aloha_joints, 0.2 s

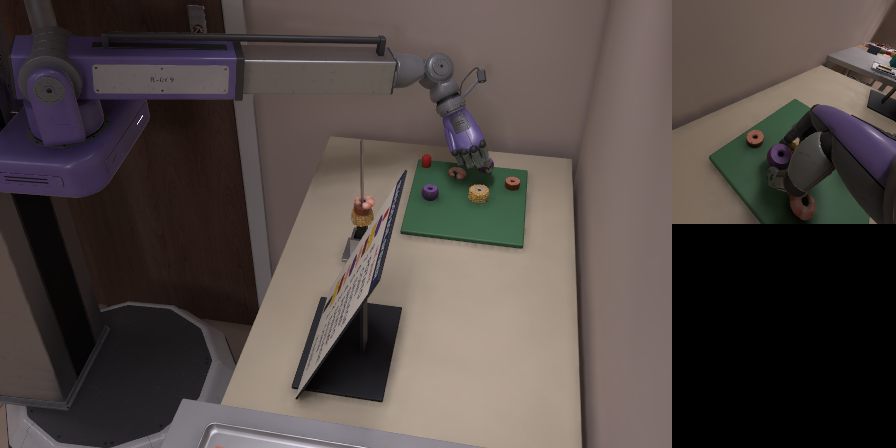R joints -21 82 297 -43 -68 116, 893 194 60, 40 11 -91, 27 -96 0, 16, tips 15 19 122, 16 67 123, 6 33 80, -8 30 73, -17 31 64. Torso joints 628. Base. Camera 804 -1246 1030, -13 77 -63, 99 15 -3
[-0.364, 1.427, 0.297, -0.748, -1.184, 2.020, 0.17, 0.015, 0.019, 0.122, 0.016, 0.067, 0.123, 0.006, 0.033, 0.080, -0.008, 0.030, 0.073, -0.017, 0.031, 0.064, 0.628, 0.000, 0.000, 0.000]

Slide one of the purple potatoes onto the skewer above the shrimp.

[-0.354, 1.477, 0.278, -0.740, -1.245, 2.009, 0.00, 0.016, 0.032, 0.120, 0.017, 0.055, 0.121, 0.006, 0.032, 0.076, -0.008, 0.029, 0.069, -0.016, 0.030, 0.060, 0.628, 0.000, 0.000, 0.000]
